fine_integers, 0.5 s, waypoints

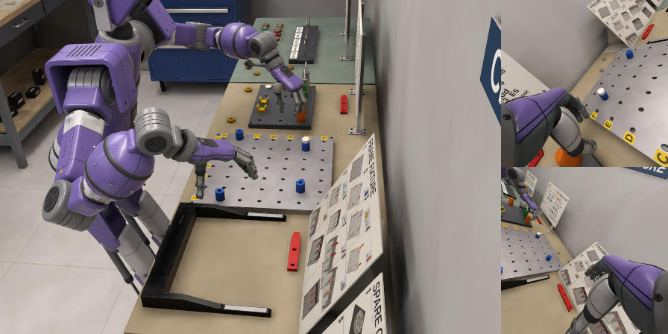R 388 -383 243, 14 10 -98, 81 56 17, 96, tips 15 -12 123, 21 106 124, 4 106 125, -13 107 122. L 467 260 85, 1 0 -100, -88 48 -1, 43, tips 15 -18 124, 24 -76 125, 6 -76 125, -10 -40 66. Base. Camera 626 -1335 924, -15 82 -55, 99 15 -6
38786,-38324,24327,14141,27044,2381,9600,1501,-1214,12303,2109,10576,12420,396,10642,12529,-1254,10683,12158,46651,25958,8503,-16033,26939,-35,4292,1549,-1799,12430,2375,-7570,12514,642,-7612,12508,-1009,-4046,6602,0,0,0

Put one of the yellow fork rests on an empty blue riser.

38781,-38320,24330,14143,27044,2356,9600,1492,-1200,12307,2113,10562,12425,393,10631,12533,-1256,10665,12164,37736,42066,6718,-20911,23498,18,4282,1556,-1854,12431,2371,-7540,12512,639,-7617,12504,-1008,-4045,6611,-14,11,-1
